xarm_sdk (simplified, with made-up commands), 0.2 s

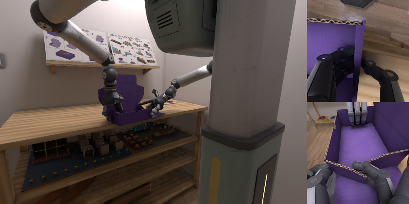R 493 -93 830, -5 89 -45, 100 6 1, 42, tips 0 -64 147, 23 99 132, 0 -4 137, -23 -4 136. L 485 126 824, 0 -4 -100, -13 99 -4, 4, tips 0 10 142, 23 -11 144, 0 -11 145, -23 -11 144. Base. Camera -278 398 1059, 80 -57 -18, -58 -82 1
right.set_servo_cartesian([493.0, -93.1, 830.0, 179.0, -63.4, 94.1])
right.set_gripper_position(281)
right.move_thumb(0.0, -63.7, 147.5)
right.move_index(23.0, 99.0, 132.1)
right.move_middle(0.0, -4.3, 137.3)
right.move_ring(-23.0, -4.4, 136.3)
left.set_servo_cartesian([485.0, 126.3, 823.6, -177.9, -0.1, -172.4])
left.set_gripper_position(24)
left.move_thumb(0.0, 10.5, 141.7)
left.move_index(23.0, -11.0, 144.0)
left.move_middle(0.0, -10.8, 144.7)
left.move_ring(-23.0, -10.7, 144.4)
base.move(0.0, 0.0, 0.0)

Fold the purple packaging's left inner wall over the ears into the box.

right.set_servo_cartesian([490.7, -93.5, 819.0, 179.2, -62.9, 94.0])
right.set_gripper_position(179)
right.move_thumb(0.0, -58.8, 148.8)
right.move_index(23.0, 91.9, 136.7)
right.move_middle(0.0, -3.6, 137.6)
right.move_ring(-23.0, 1.8, 141.2)
left.set_servo_cartesian([485.6, 126.6, 819.9, -182.9, -0.4, -172.4])
left.set_gripper_position(0)
left.move_thumb(0.0, -8.0, 131.9)
left.move_index(23.0, -1.7, 140.6)
left.move_middle(0.0, 0.7, 140.6)
left.move_ring(-23.0, -0.2, 140.6)
